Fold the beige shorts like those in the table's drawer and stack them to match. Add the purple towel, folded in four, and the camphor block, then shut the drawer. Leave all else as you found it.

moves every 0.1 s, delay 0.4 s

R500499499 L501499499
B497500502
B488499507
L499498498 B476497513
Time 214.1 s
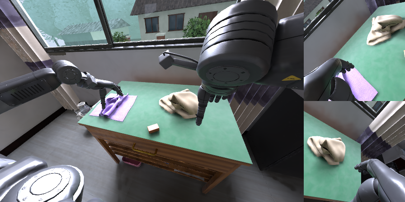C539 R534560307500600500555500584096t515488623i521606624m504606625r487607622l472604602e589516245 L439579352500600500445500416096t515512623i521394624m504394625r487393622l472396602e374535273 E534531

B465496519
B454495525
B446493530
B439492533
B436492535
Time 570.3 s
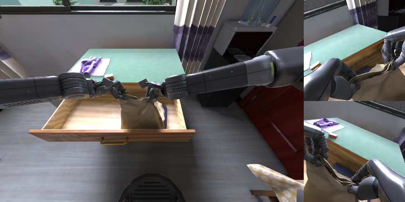C549 R494597335464593501484493599001t515536626i521551626m508553626r487548621l473549609e588526293 L464596335536593502487507401000t518458623i521442627m503447624r487452621l472450609e378535267 E500539

R499514515 L499513515
R499513514 L499514515
R500514513 L499514515
R500514513 L499514514500499500500
R500514514 L500514514
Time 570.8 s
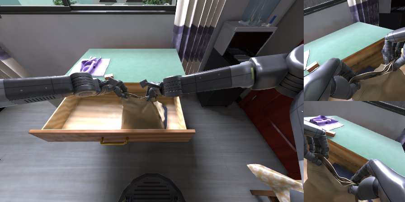C549 R494604343464593500484494599001t515536626i521551626m508553626r487548621l473549609e585531296 L463603343536593501487506401000t518457623i521442627m503447624r487452621l472450609e382538272 E500539

R499514513 L500514514500500500500
R499514513 L500514513e510505511
R499514513 L499515513500500500500e510504510
R500515513 L499515513
R499515512 L499515513
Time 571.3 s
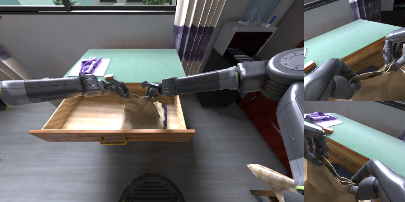C549 R493612350464593500484494599001t515536626i521551626m508553626r487548621l473549609e581537298 L462611351536593501488506401000t518457623i521442627m503447624r487452621l472450609e385541277 E500539

R500516511 L499516512
R500514510e489508504 L499515510
R500511508e491506503 L500512508
R500508506 L500508506
R500505504 L500505505
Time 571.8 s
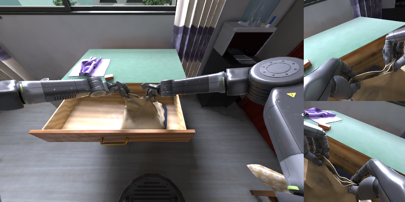C549 R492620357464593500484494599001t515536626i521551626m508553626r487548621l473549609e577543300 L462619358536593501487506401000t518457623i521442627m503447624r487452621l472450609e390545282 E500539

hold
R500500500
R501499499
hold
L501499499
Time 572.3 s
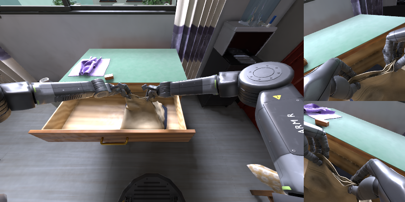C549 R492626361464593500484494599001t515536626i521551626m508553626r487548621l473549609e574546301 L461625362536593501487506401000t518457623i521442627m503447624r487452621l472450609e393548285 E500539

hold
hold
R500500499
hold
R500499499
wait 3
